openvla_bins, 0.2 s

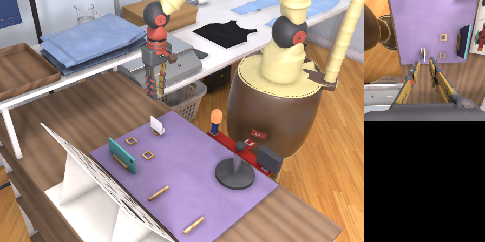R -88 -105 1271, -4 78 62, -73 40 -55, 28. Camera 1741, 5 -78 -62

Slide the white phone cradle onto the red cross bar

124 148 147 128 128 128 53
